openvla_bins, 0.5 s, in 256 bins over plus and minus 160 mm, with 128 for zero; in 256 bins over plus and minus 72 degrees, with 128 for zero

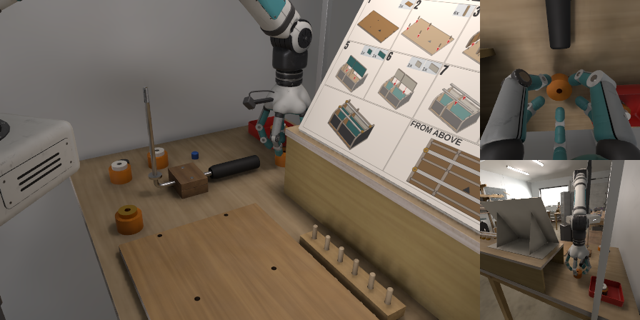R 108 -38 965, 0 89 46, 48 -40 78, 57, tips 0 -37 147, 34 -11 147, 22 30 146, -21 30 147, -35 -11 146. Base. Camera 455, 0 -89 -45

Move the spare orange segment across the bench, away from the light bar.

128 143 134 127 128 128 93 128 128 128 128 128 128 128 128 128 128 128 128 128 128 128 128 128 128
